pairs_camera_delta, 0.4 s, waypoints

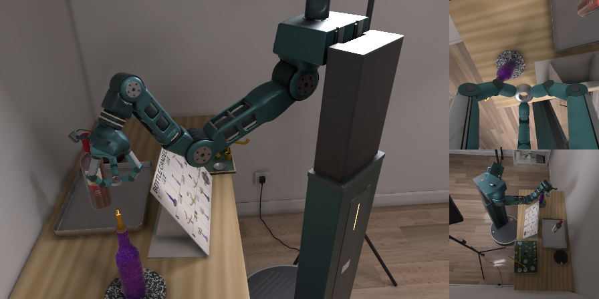R -274 80 954, 0 86 51, 64 -40 66, 27, tips 0 -23 136, 18 11 136, -19 11 136. Base. Camera 901, -2 -85 -52

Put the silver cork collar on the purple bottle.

position x=+20 y=+31 z=-82 rotation rx=+0.3 ry=-7.8 rz=-5.7 grip=-14 thumb thumb_x=+0 thumb_y=+2 thumb_z=-2 index index_x=-4 index_y=-2 index_z=-2 middle middle_x=+4 middle_y=-2 middle_z=-2
